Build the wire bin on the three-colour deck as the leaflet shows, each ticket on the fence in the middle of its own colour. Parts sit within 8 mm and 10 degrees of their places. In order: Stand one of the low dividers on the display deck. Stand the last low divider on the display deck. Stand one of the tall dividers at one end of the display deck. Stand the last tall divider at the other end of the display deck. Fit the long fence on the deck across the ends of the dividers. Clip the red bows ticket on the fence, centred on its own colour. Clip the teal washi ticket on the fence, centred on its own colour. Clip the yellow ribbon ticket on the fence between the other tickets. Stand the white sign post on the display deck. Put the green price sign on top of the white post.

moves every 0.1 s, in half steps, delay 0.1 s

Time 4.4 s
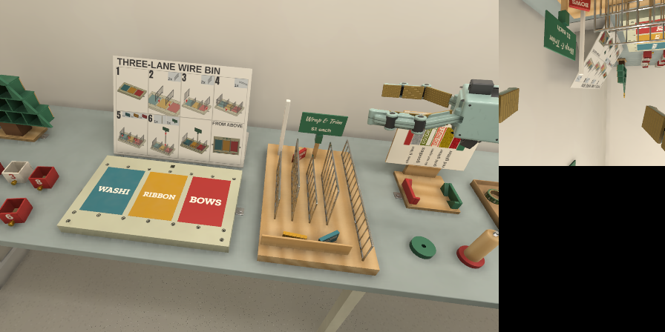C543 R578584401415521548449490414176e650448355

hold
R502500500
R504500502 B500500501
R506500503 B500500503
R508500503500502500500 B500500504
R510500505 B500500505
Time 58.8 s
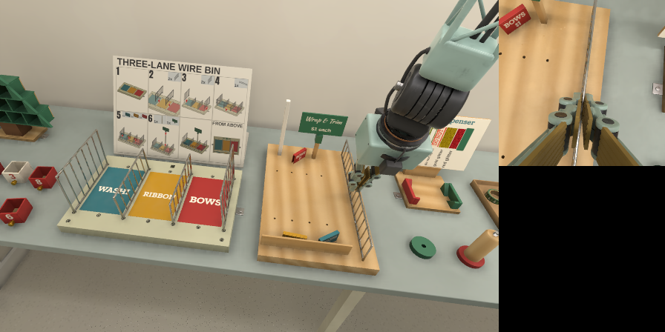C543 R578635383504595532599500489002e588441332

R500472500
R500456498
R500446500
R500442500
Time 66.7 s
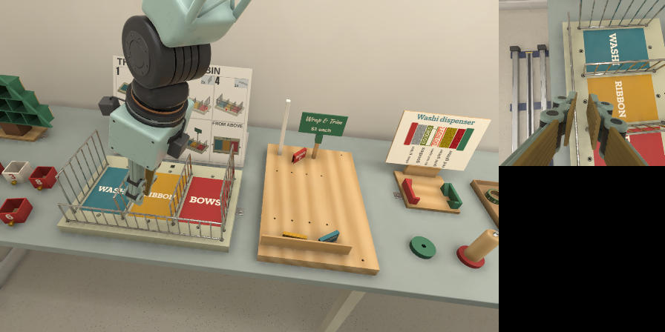C543 R447615355468594512534500594018e543450303

R558472539500536500500
R562482541502536500500
R562492539502536500500
R560498539502538500500
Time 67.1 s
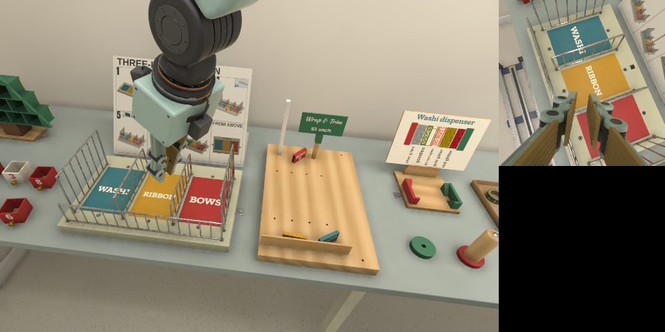C543 R460607363471593521558500581018e552443301

R562500541502536500500
R560500539502536500500
R562500539502538500500
R562500541504538500500
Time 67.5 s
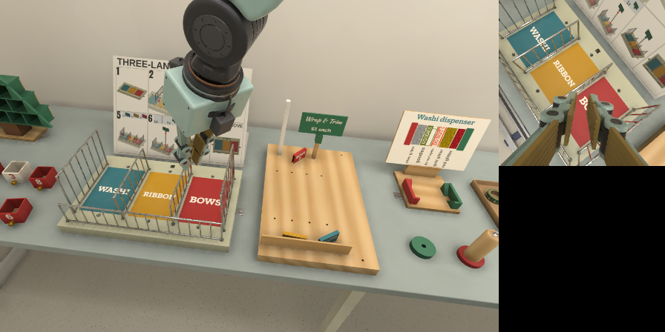C543 R473607372475593528578502562018e557440303

R562500539504536498500
R560500539502536498500
R560500541502536500500
R562500541502538500500
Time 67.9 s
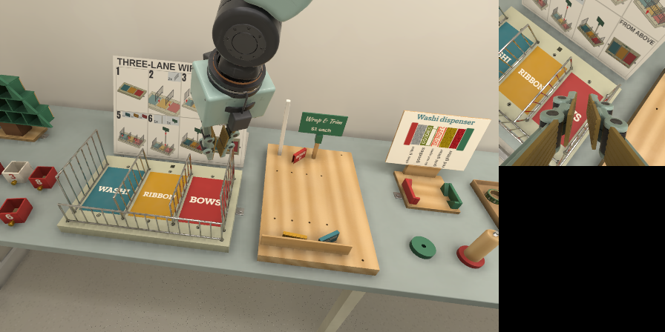C543 R486607380483592535592502539018e561439305

R562500539502538500500
R562500539502536500500
R562500539502536498500
R559500537502536498500
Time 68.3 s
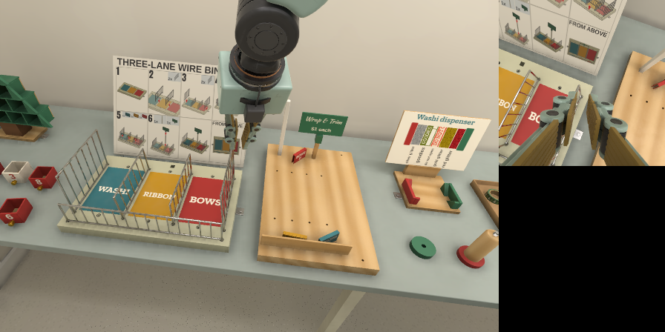C543 R500607389492592539599504512018e564438308

R562500539502538500500
R562500539504538500500
R562500539504536500500
R559500537502536500500
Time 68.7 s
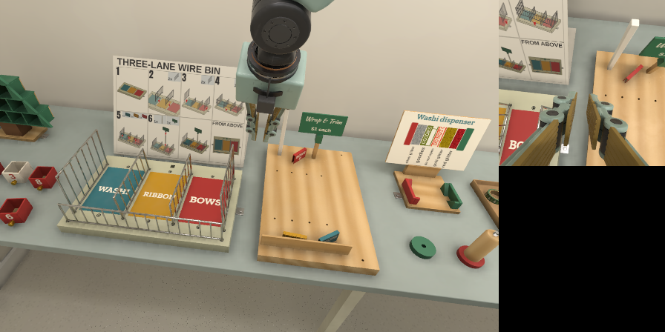C543 R513606398502592540599505484018e567439312

R562502539502536500500
R560508539502536500500
R559520537502536500500
R557530535502536500500
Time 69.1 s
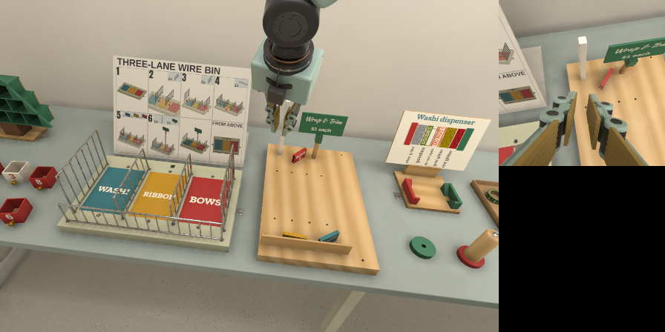C543 R526607407511591539591507458018e569440318

R553546534502536500500
R545560530502534500500
R532574519504530500500
R517578511504526500500
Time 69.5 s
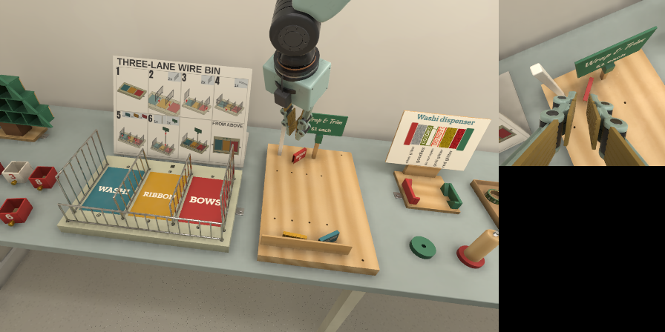C543 R538617414520592535576508435018e568447328

R506562503502516500500
R500538502502508500500
R500514498502502500500
hold
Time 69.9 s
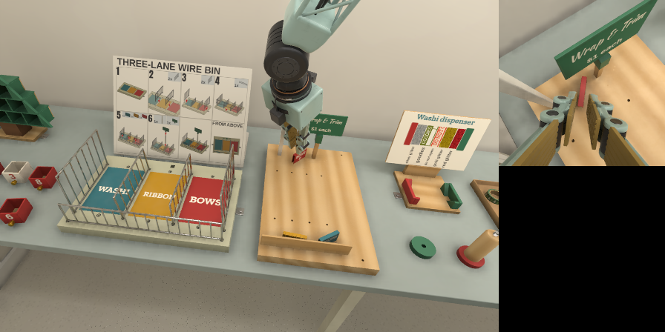C543 R540630416525591533566508425018e562456336

hold
hold
R502508504
R507516509
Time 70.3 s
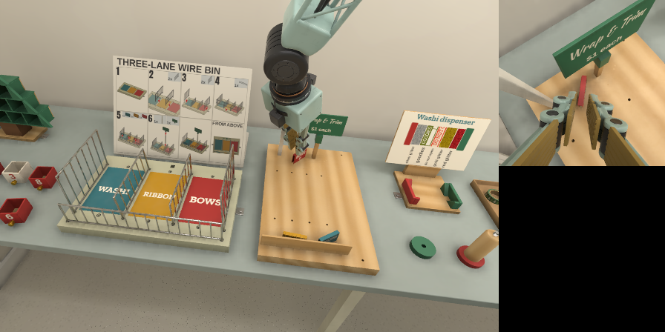C543 R540631416525591533566509426018e562457336

R513526515
R520532518
R518532519
R515528517
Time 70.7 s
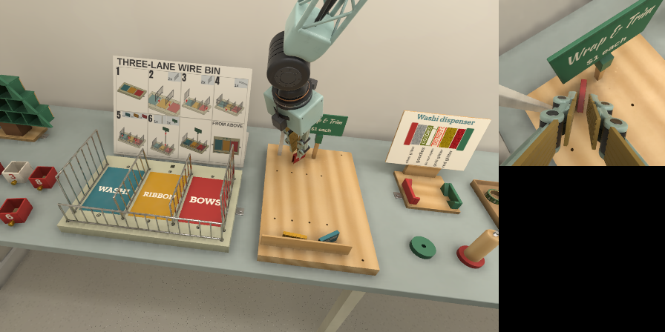C543 R543636419525591533566508426018e562460340

R511522511
R509516509
R504506504
R502502502500502500500
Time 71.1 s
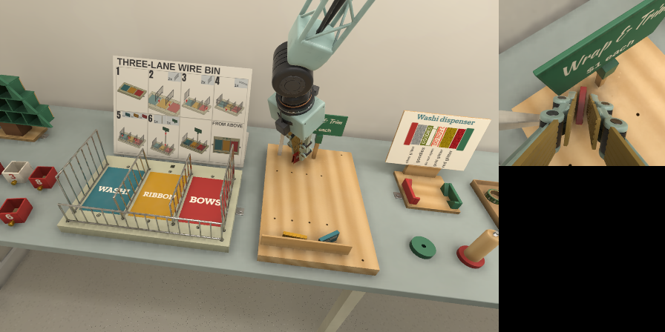C543 R545641421525591533566508426018e562464344

R500500500
R500500500500500500482
hold
hold
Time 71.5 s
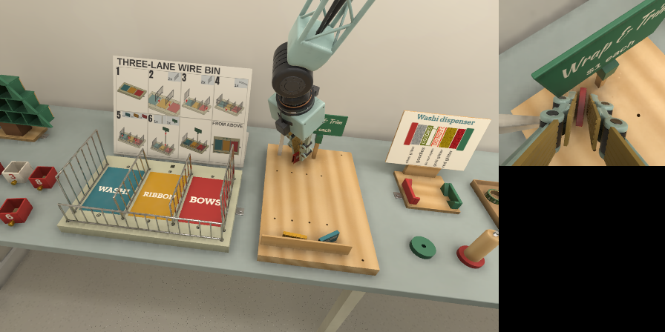C543 R546641422525591533566508425018e562464344

hold
hold
hold
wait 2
R494490495
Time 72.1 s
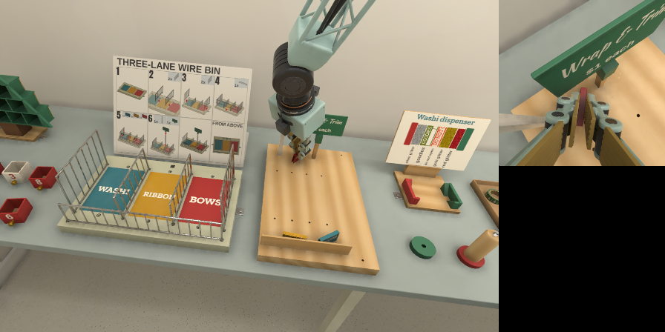C543 R546641422525591533566509425008e562464344

R487476487
R476452474
R469436467
R471422468498496498500
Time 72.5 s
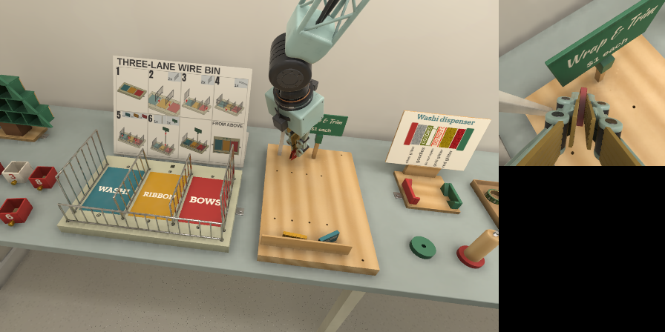C543 R542634418525591533566509426008e562460340

R478420476496490496500
R474432474494480497500
R467448469496472496500
R463466465496466496500
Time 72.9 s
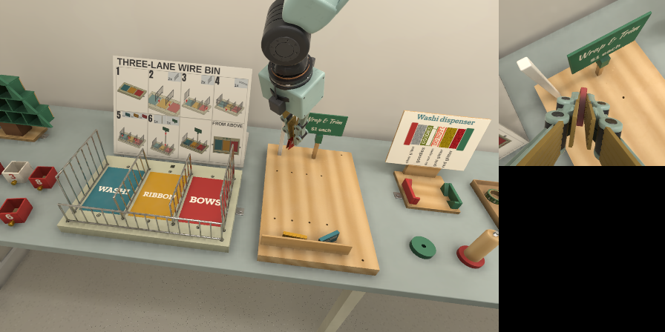C543 R536618411523591534574506433008e565449329

R463474463496464496500
R465482465494464497500
R463484465494464499500
R465488463494464499500
